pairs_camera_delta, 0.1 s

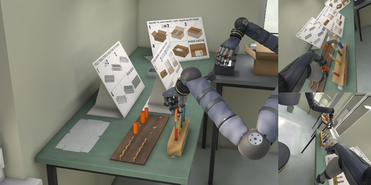R 443 -140 1892, -13 97 22, -58 11 -81, 96, tips 15 -12 123, 21 106 124, 4 106 125, -13 107 122, -28 104 102. L 147 77 1496, 0 90 44, 43 40 -81, 7, tips 15 -35 124, 23 -58 125, 6 -57 125, -10 -43 56, -22 -42 51. Base. Camera 1618, 0 -92 -38

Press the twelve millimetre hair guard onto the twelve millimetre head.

R: position x=-1 y=+0 z=+0 rotation rx=+0.0 ry=+0.0 rz=-0.1 | L: position x=+0 y=+20 z=+7 rotation rx=+0.0 ry=+0.2 rz=-0.3 grip=-7 thumb thumb_x=+1 thumb_y=-11 thumb_z=-4 index index_x=-1 index_y=+6 index_z=-2 middle middle_x=+0 middle_y=+4 middle_z=-2 ring ring_x=+0 ring_y=+0 ring_z=+0 little little_x=+0 little_y=+0 little_z=+0 | base forward=+0 left=+0 turn_left=+0.0
